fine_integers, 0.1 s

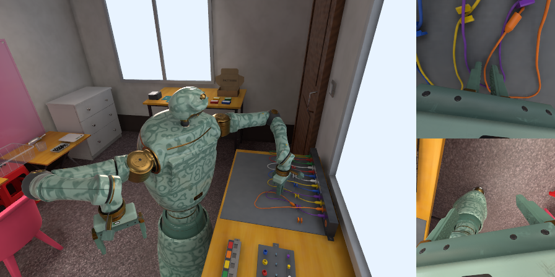R 298 -427 259, 0 1 -100, -36 -93 -1, 110. L 431 323 29, -1 0 -100, 6 -100 0, 18. Base. Camera 825 -556 860, -63 61 -48, 71 70 -5
29780,-42692,25875,-30822,5720,91,11000,43095,32328,2880,31380,895,-92,1752,0,0,0

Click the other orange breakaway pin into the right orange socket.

29769,-42702,25879,-30820,5721,89,11000,43127,32325,1537,31382,946,-68,1752,17,5,-2
